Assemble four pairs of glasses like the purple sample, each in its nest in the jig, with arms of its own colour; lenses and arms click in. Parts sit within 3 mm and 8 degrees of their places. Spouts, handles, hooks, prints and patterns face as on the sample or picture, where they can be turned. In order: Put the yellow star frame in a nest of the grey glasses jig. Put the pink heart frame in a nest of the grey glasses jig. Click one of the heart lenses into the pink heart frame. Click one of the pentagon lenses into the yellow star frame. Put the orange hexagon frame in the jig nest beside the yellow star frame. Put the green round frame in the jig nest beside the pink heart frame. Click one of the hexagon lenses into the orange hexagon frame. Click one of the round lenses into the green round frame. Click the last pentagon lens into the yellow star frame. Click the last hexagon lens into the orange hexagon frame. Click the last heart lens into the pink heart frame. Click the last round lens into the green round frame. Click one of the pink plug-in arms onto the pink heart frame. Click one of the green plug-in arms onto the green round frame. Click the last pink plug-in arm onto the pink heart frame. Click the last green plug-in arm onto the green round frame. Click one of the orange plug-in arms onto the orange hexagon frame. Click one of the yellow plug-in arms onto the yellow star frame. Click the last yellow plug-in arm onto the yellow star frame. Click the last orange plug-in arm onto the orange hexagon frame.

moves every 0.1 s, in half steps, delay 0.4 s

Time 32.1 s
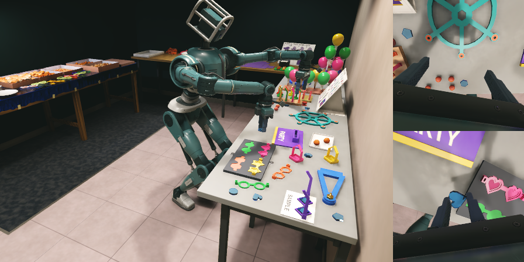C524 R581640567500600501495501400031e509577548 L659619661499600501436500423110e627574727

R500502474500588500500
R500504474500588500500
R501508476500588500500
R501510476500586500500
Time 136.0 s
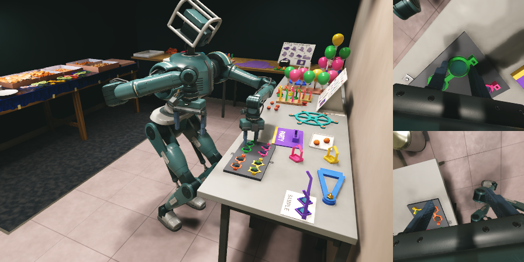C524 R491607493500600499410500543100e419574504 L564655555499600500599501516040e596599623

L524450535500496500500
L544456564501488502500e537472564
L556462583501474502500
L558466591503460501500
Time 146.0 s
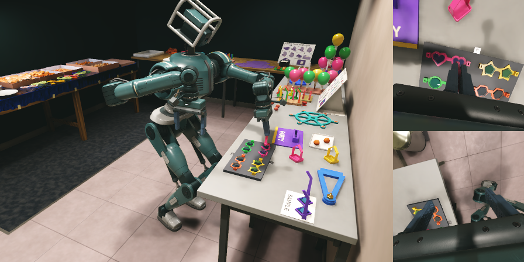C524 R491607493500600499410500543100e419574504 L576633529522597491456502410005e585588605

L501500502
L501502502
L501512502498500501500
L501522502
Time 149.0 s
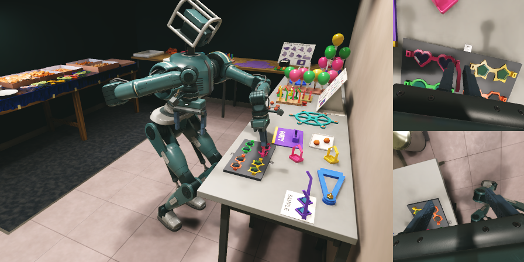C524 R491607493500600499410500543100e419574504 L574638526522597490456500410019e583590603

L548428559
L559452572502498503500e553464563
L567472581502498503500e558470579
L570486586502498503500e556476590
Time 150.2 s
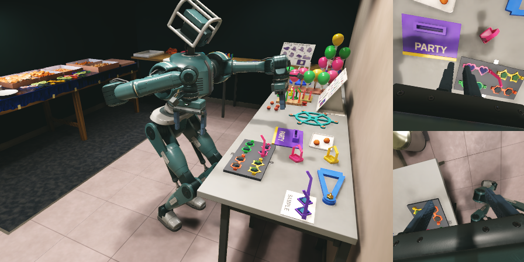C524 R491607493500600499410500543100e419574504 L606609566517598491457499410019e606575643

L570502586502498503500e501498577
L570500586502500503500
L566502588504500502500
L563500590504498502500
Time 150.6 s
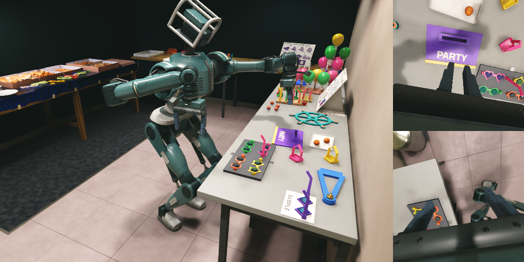C524 R491607493500600499410500543100e419574504 L621609585514599493458499409019e608576660

L556500595502498503500
L551500598502498503500
L544502602502498503500
L538500603502500503500
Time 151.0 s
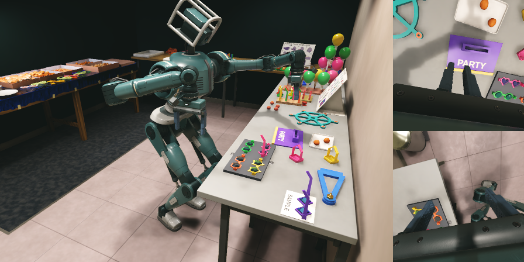C524 R491607493500600499410500543100e419573504 L633610601512599495459500409019e606577675

L530500606502500503500
L525502609503498505500
L521504610
L521506610502498503500
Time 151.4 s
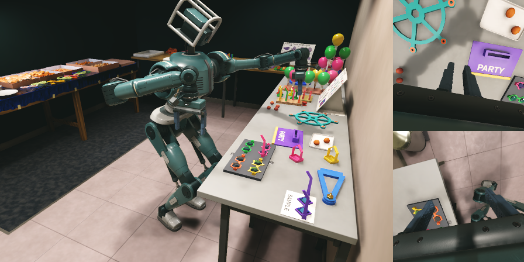C524 R491607493500600499410500543100e419573504 L643610623509600496460500408019e602578689

L520510608502500503500
L518516606502500503500
L518520606502498503500
L518522606502498503500
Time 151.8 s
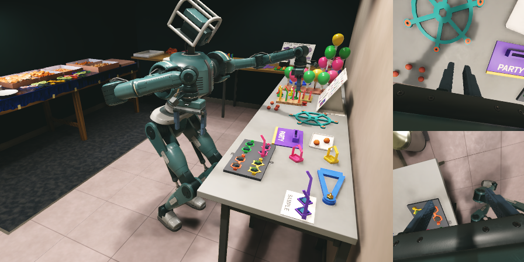C524 R491607493500600499410500543100e419573504 L648610649506600497461500408019e595578702

L518524606503498505500
L518526606
L520530605504500502500
L520530605504500502500
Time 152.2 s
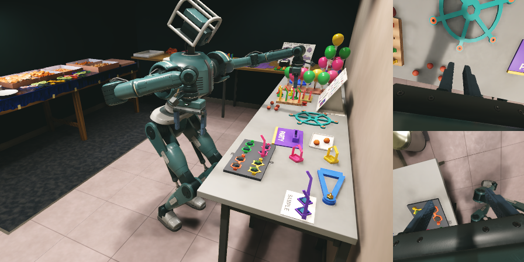C524 R491607493500600499410500543100e419573504 L652613669503600498461499408019e588578711

L519528603
L519528603501498502500
L517526595
L515524582
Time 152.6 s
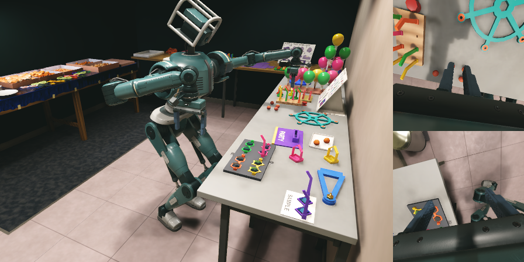C524 R491607493500600499410500543100e419573504 L655619692500600500461500408019e585578715

L513518567
L510514550
L505508527
hold
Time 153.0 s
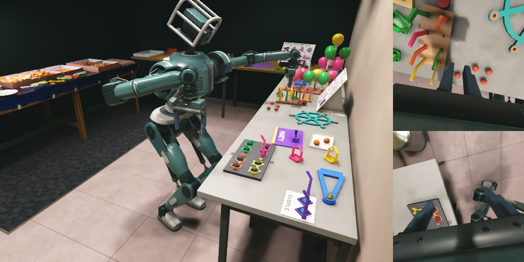C524 R491607493500600499410500543100e419573504 L659625714499600500462499407019e585578715

hold
hold
L500518500
L502536499
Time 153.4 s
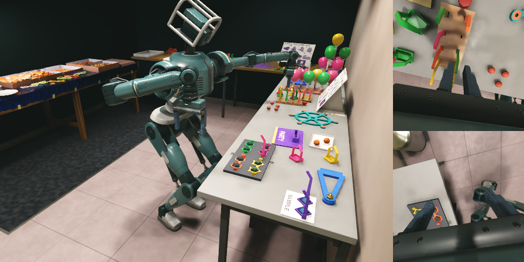C524 R491607493500600499410500543100e419573504 L660628723499600500462500407019e586579713

L502548499500502500500
L500552500
L500546500
L500532500
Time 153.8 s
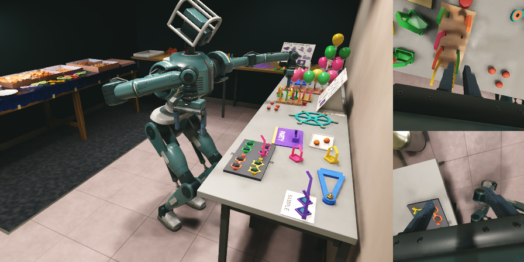C524 R491607493500600499410500543100e419573504 L660630723499600501462500407019e586579713

L500520500502500499500
L500510500
hold
hold
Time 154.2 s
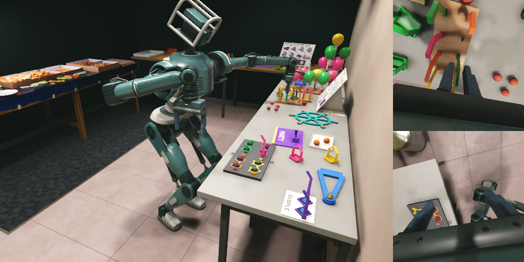C524 R491607493500600499410500543100e419573504 L660641723499600500461500408019e586581713

L500500500500500500481
hold
hold
hold
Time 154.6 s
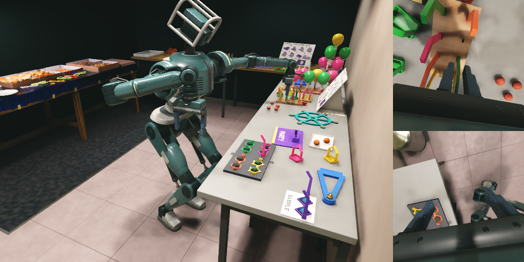C524 R491607493500600499410500543100e419573504 L660642723499600501461501408019e586581714

hold
hold
L500478500
L498454497
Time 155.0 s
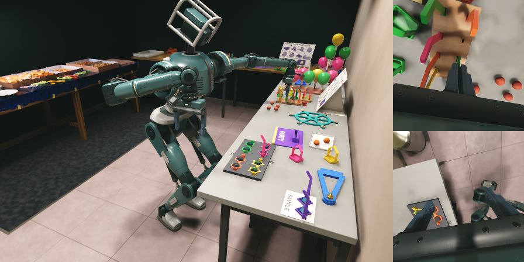C524 R491607493500600499410500543100e419573504 L660642723499600501461501408005e586581714

L488436481
L478432460
L464442438
L453456421
L449468409
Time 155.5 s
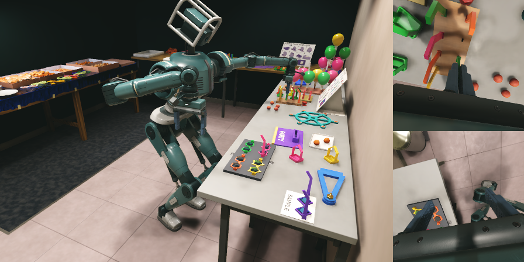C524 R491607493500600499410500543100e419573504 L660636722499600501462501408005e585579715

L447476406
L447484406
L444490405
L445496403497502502500
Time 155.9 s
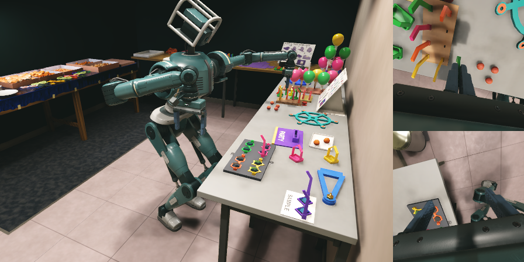C524 R491607493500600499410500543100e419573504 L652624708500600502461502408005e578576721

L446500404
L446500404
L446500404
L445500403
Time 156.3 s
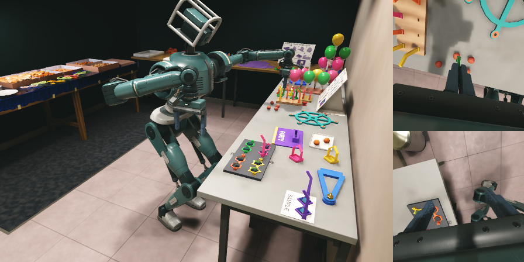C524 R491607493500600499410500543100e419573504 L641621687500600502461502408005e576575723

L447502406501502502500
L447502406
L446500404498502501500
L444500405
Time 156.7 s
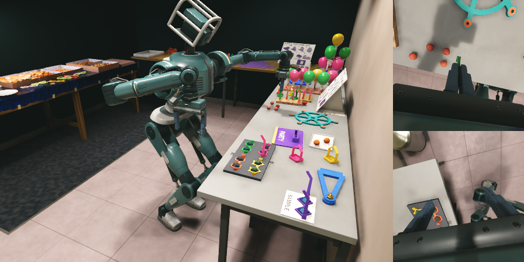C524 R491607493500600499410500543100e419573504 L628621664500600501461501408005e579576720

L446500404e548514445
L447500406e549510435
L446500404e550508425
L444500405500502500500e547514419
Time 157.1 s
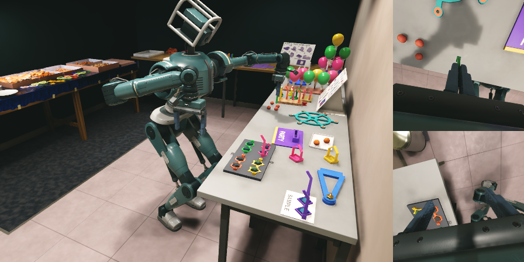C524 R491607493500600499410500543100e419573504 L618621646499600501460501409005e588580711

L447500406
L447500406
L446502404
L444502405498502501500e523498396
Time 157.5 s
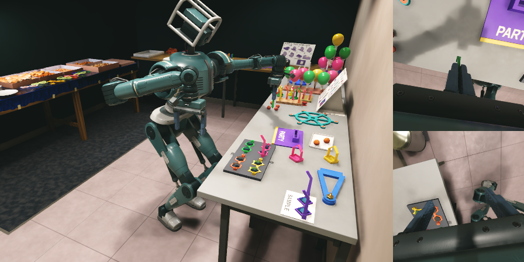C524 R491607493500600499410500543100e419574504 L605621623499600501459501409005e599582696

L444504405e516486396
L447508406e509490396
L447510406e501502396
L448512408e494504398
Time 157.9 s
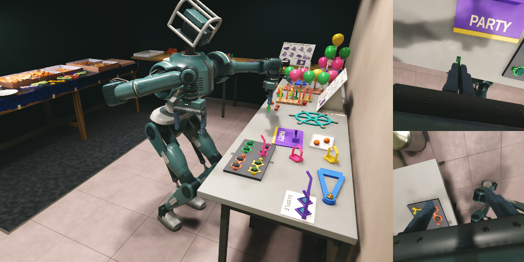C524 R491607493500600499410500543100e419573504 L595621605499600501459501409005e606584674

L445514407
L445518407500502500500
L448520408
L448520408
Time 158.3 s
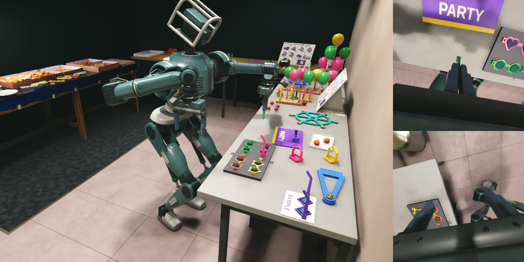C524 R491607493500600499410500543100e419573504 L584622585499600501458501409005e607583651

L448520408
L449520409
L449520409
L452518419e448494427
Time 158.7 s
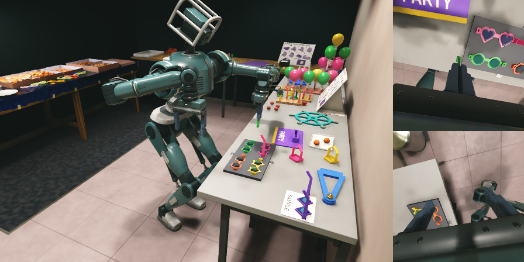C524 R491607493500600499410500543100e419573504 L573627565499600502457501410005e601585629

L460516431
L471510445
L478508457
L488506477
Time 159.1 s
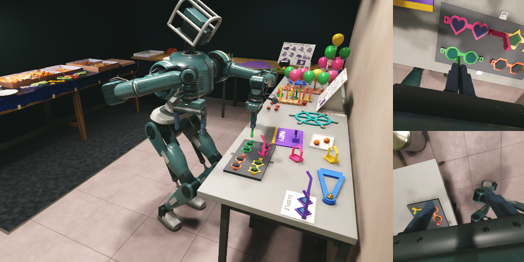C524 R491607493500600499410500543100e419574504 L560632543499600502457501410005e590585611

hold
hold
hold
L498510501
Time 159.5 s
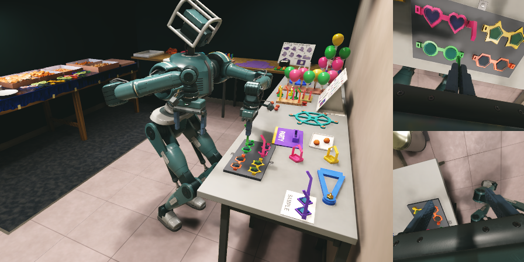C524 R491607493500600499410500543100e419574504 L556633534499600501457501410005e583585603

L498522501499502498500
L500526500
L500524500
L501518502
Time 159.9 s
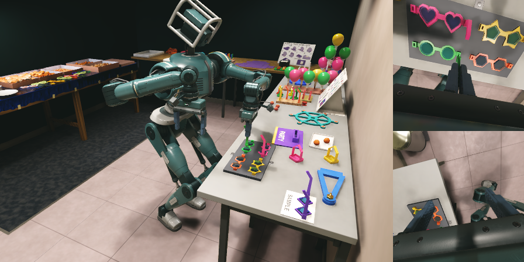C524 R491607493500600499410500543100e419574504 L556634534499600501457501410005e583586603

L501512502
L500512500
L500516500
L500518500
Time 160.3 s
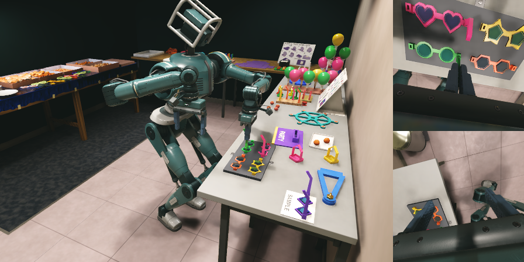C524 R491607493500600499410500543100e419574504 L555639534500600501456501410005e583588604

L500520500
L500520500
hold
hold
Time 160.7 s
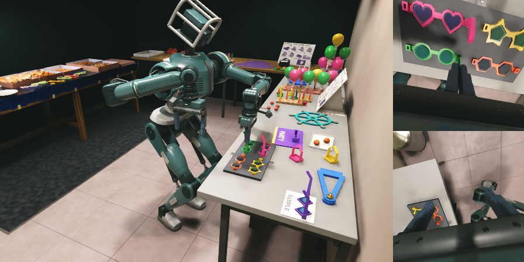C524 R491607493500600499410500543100e419574504 L556641534500600500456500410005e583589604

hold
L500510500
L500502500
L500500500
L500500500500500500514
hold
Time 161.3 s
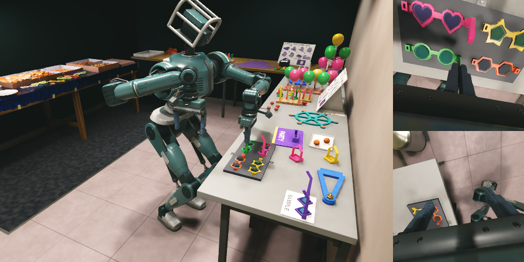C524 R490607493500600499410500543100e419574504 L555641534500600500456500410005e583589604

hold
hold
L500496500
L500476500
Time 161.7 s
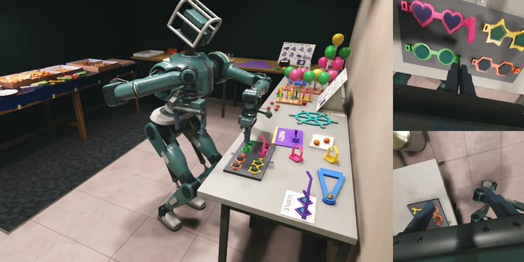C524 R491607493500600499410500543100e419574504 L556641534500600501456501410015e583590604

L501452502
L508426505
L518412510e512450509
L537412522
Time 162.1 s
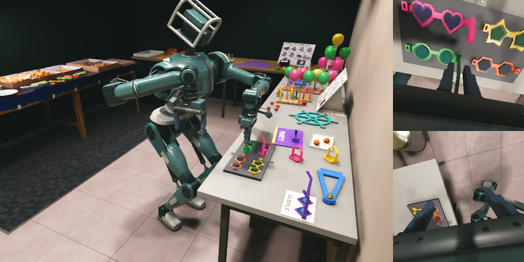C524 R491607493500600499410500543100e419574504 L556641534500600501456501410019e583589604

L557428535
L578460546
L588492551
L585526551
